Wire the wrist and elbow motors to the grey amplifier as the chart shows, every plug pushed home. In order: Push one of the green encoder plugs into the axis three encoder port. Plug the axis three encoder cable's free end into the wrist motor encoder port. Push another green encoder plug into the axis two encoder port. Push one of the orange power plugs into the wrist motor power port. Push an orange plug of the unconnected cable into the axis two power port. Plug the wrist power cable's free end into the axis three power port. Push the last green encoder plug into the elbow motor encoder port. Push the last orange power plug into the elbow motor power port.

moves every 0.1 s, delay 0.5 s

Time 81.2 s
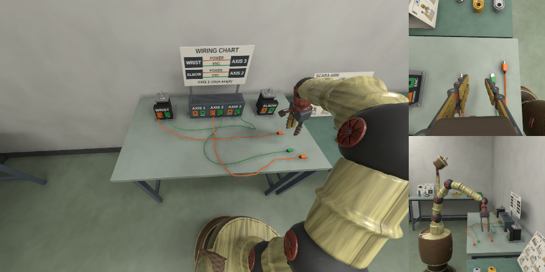C553 R624642372533594505514500401042e567537277

R493531519
R498524509
R501516502
R502506499
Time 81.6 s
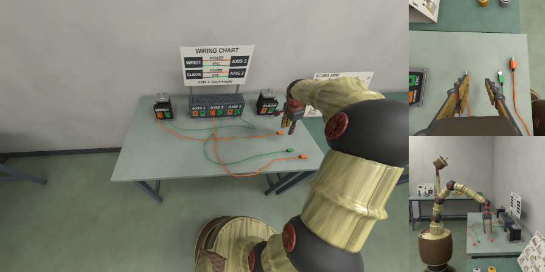C553 R620650380532595504514499401042e568541284

hold
hold
hold
R502504500501500500492
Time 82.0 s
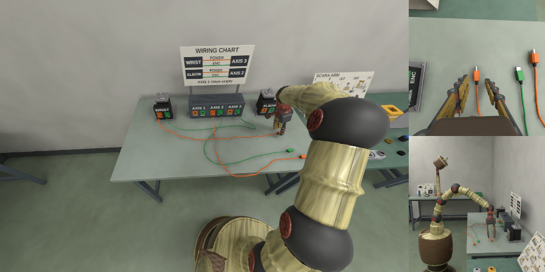C553 R618662387532595503514499401042e569548294

R503508500501500500486
R503508499
R502504499
hold
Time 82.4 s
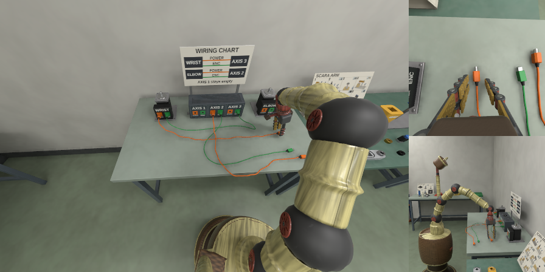C553 R618664387532595504514499401042e569549295

hold
R500498499500500500469
hold
hold
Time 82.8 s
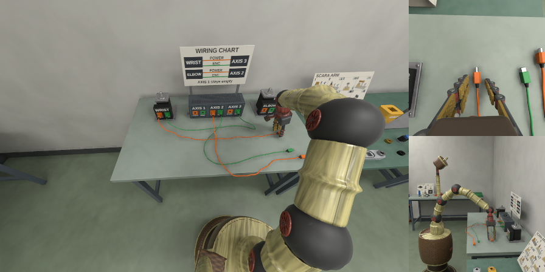C553 R619667387532595505514500401041e570550295

hold
hold
hold
hold
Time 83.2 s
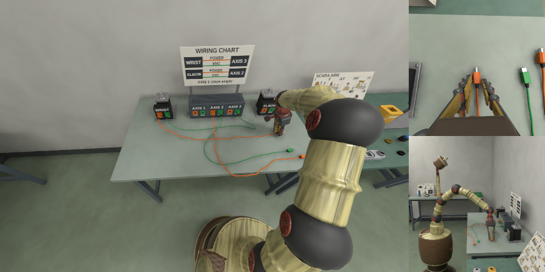C553 R619667387532595505514500401021e570550296

hold
R499494499
R497489499500499500500
R493481499500496500500
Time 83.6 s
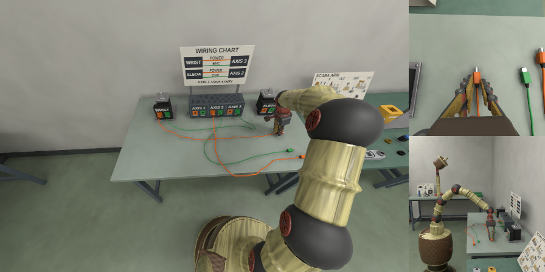C553 R619667387532595505514500401019e570550296

R489475499500492500500
R484471500500488500500
R479471501500484500500
R474473503500482500500
R470476503500481500500
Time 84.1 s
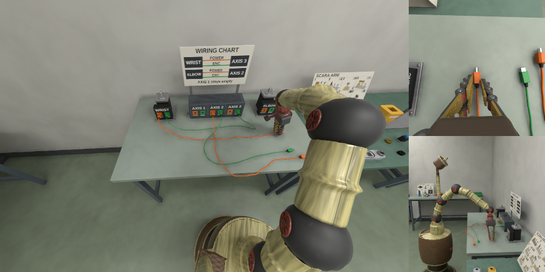C553 R619665387532595505515500401019e569549295

R468481503500481501500
R466484504500481501500
R465488504499481501500
R464490505500481501500
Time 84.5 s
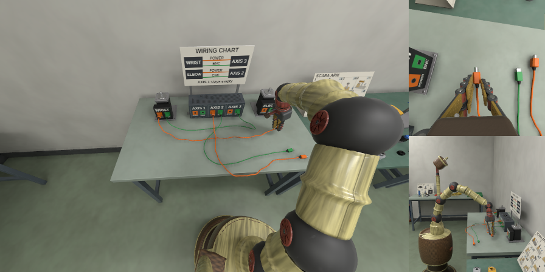C553 R612654388531594511532500405019e565544288

R464493505500481501500
R463496505500481501500
R463498507500481501500
R464500508500481500500
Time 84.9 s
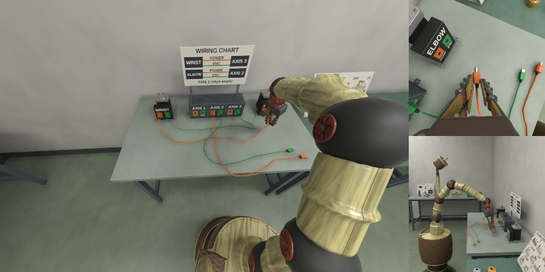C553 R598646390527594519557500418019e560539282

R464502509500481501500
R464504510500481501500
R466506511500481501500
R467509513501481501500
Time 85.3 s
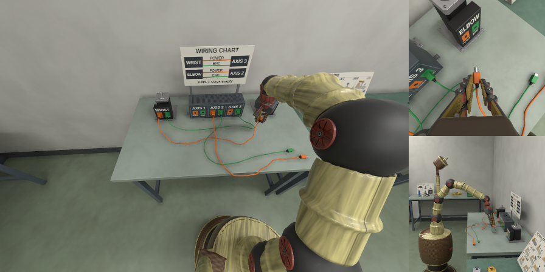C553 R582644393520595525578500438019e556537279

R470512515501481501500
R473513516500482501500
R479513517500484501500
R484512516501486501500
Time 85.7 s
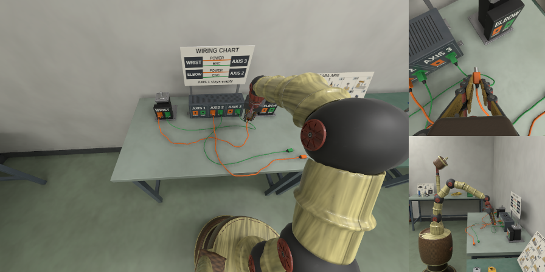C553 R566645397513595529593499462019e553538280

R490509511501490501500
R495505506501494500500
R498501502500497500500
hold
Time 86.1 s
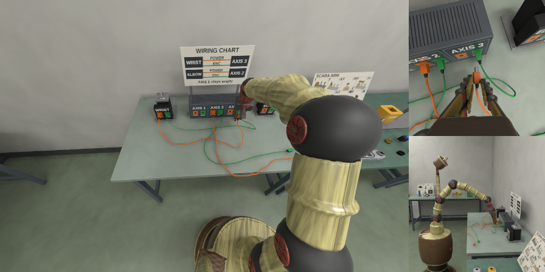C553 R553650404504595531599499489019e551541286

hold
hold
hold
hold
